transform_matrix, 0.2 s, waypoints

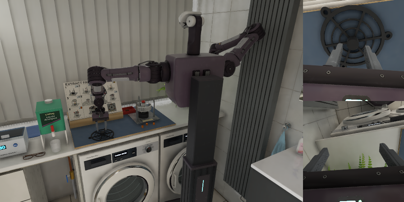R 366 -340 316, 0 0 -100, -9 100 0, 110. L 361 522 66, 0 0 -100, 3 100 0, 46. Base. Camera -956 533 739, 90 -26 -34, -28 -96 0
right matrix: -0.996 -0.095 -0.004 0.366 -0.095 0.996 0.001 -0.340 0.004 0.001 -1.000 0.316; gripper: 0.110
left matrix: -1.000 0.026 0.004 0.361 0.026 1.000 0.001 0.522 -0.004 0.001 -1.000 0.066; gripper: 0.046
base: 0.000 0.000 0.000

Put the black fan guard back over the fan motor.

right matrix: -0.996 -0.095 -0.005 0.366 -0.095 0.996 0.001 -0.341 0.004 0.002 -1.000 0.315
left matrix: -1.000 0.027 0.003 0.362 0.027 1.000 0.001 0.519 -0.003 0.001 -1.000 0.054
